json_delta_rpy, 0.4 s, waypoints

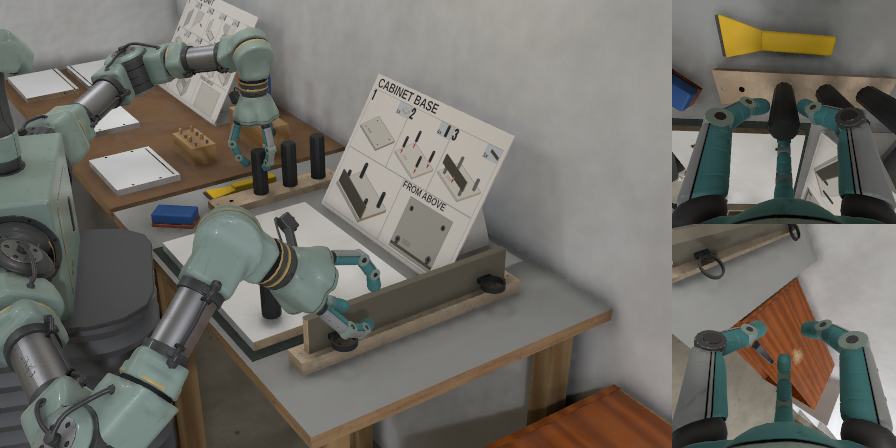R 503 -358 207, 71 28 -64, 62 -69 38, 46, tips 0 -31 147, 26 16 146, -26 15 146. L 462 413 95, 0 0 -100, 61 79 0, 37, tips 0 26 147, 23 -14 147, -23 -13 147. Base. Camera 286 -1339 858, 17 87 -47, 98 -20 -3

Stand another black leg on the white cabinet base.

{"right": {"position": {"x": -0.1, "y": 0.0, "z": 0.1}, "thumb": {"thumb_x": 0.0, "thumb_y": 0.0, "thumb_z": 0.1}, "index": {"index_x": 0.3, "index_y": 0.3, "index_z": 0.1}, "middle": {"middle_x": -0.2, "middle_y": 0.3, "middle_z": 0.1}}, "left": {"position": {"x": -0.2, "y": -0.5, "z": -3.3}, "grip": 0.09, "thumb": {"thumb_x": 0.0, "thumb_y": -17.7, "thumb_z": -7.0}, "index": {"index_x": -20.7, "index_y": 12.7, "index_z": -10.0}, "middle": {"middle_x": 21.4, "middle_y": 12.1, "middle_z": -11.2}}, "base": {"forward": 0.0, "left": -0.1, "turn_left": 0.0}}
